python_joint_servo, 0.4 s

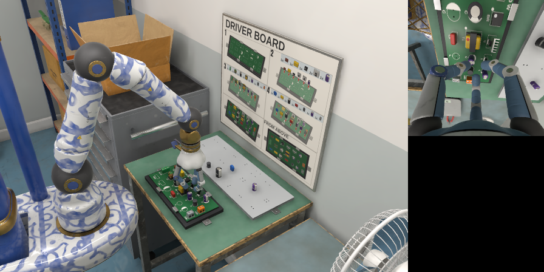R joints 5 13 4 125 -2 42 14, 414 -10 67, 0 -1 -100, 97 -23 0, 24, tips 0 -20 146, 17 10 146, -17 10 147. Torso joints 469. Base. Camera 92 -901 879, 32 77 -55, 92 -38 -1
arm.servo_j([0.084, 0.231, 0.068, 2.184, -0.036, 0.727, 0.239])
arm.gripper.move(0.024)
arm.move_thumb(0.000, -0.020, 0.146)
arm.move_index(0.017, 0.010, 0.146)
arm.move_middle(-0.017, 0.010, 0.147)
torso.move(0.469)
base.move(0.000, 0.000, 0.000)

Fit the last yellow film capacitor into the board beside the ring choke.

arm.servo_j([-0.184, 0.367, 0.025, 1.976, -0.009, 0.799, 0.982])
arm.move_thumb(0.000, -0.019, 0.146)
arm.move_index(0.016, 0.009, 0.147)
